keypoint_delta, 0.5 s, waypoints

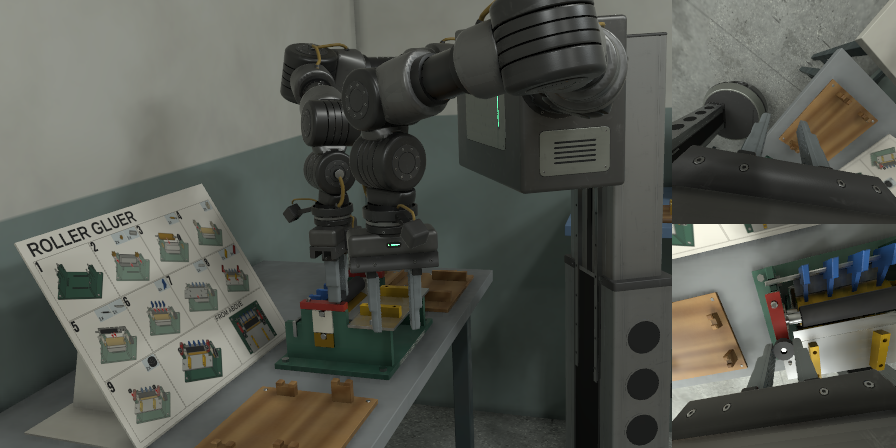R -22 392 1259, 0 100 0, 35 0 94, 25. L 55 339 952, 0 100 0, -100 0 -5, 38. Base. Camera 527, -1 21 98, 100 7 0

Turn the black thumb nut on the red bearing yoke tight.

R500499500482501541521501459 L500500500 B500500500
